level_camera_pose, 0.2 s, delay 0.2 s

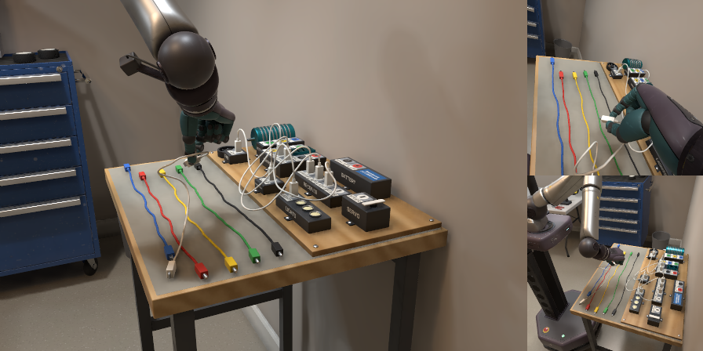R -125 262 835, -19 96 19, 30 -13 95, 0, tips 16 36 124, 16 56 126, 7 45 63, -10 43 55, -22 42 51. Base. Camera 1190, -1 34 94, 100 2 0
R469566459481596519530487595000t500500500i500500500m500500500r500500500l500500500 B500500500

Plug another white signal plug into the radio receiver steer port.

R487560456509599508510491599000t500509498i501490497l501499501
